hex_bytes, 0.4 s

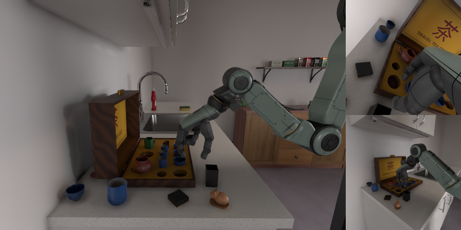R 66 255 533, 2 100 -1, -98 2 21, 27, tips 19 24 148, 20 88 150, 8 52 89, -14 48 80. Base. Camera 354, 0 23 97, 100 0 0

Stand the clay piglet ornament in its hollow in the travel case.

9157087F57EE7FC450C3B800800800800800800800800800800800800800800800
